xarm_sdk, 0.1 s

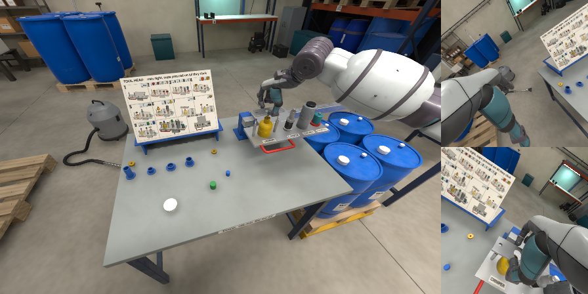R 745 -347 283, -4 5 -100, 100 8 -3, 21, tips 24 29 134, 26 85 136, 9 56 79. L 635 544 434, 1 0 -100, -100 -1 -1, 119, tips 21 14 152, 30 -130 154, 6 -130 154. Base. Head -14 44. Camera 219 -20 647, 70 -18 -69, -24 -97 0
right.set_servo_cartesian([744.5, -346.5, 283.3, -178.1, -3.1, 94.3])
right.set_gripper_position(147)
right.move_thumb(24.4, 29.3, 134.2)
right.move_index(25.9, 84.8, 135.9)
right.move_middle(8.6, 55.7, 79.1)
left.set_servo_cartesian([635.5, 543.8, 433.7, -179.6, -0.2, -89.6])
left.set_gripper_position(850)
left.move_thumb(21.4, 13.5, 151.9)
left.move_index(29.9, -129.6, 153.6)
left.move_middle(5.8, -130.1, 154.5)
base.move(0.0, 0.0, 0.0)
head.move(-14.1, 43.9)

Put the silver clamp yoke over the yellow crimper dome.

right.set_servo_cartesian([746.1, -351.4, 274.6, -178.0, -2.7, 92.3])
right.set_gripper_position(40)
right.move_thumb(25.5, 47.1, 127.2)
right.move_index(28.4, 67.8, 128.7)
right.move_middle(8.6, 55.7, 79.9)
left.set_servo_cartesian([635.5, 544.1, 433.5, -179.6, -0.1, -89.6])
